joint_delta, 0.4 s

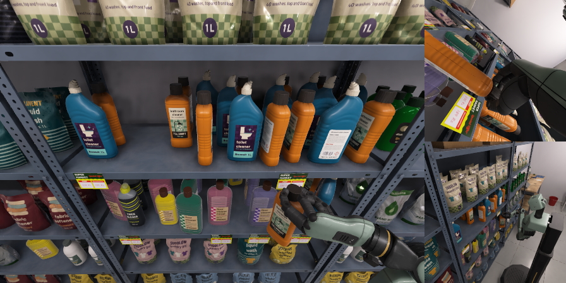R joints 66 29 116 114 -105 -123, 457 -240 1127, 96 26 3, -27 96 0, 36, tips 20 29 149, 32 84 150, 8 84 150, -14 52 67. Torso joints 509. Base. Head 0 31. Camera 120 -1 1512, 85 0 -52, 0 -100 0

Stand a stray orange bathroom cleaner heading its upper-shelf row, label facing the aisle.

R453539587572543622485t499528492i498487497m499486495r500500500
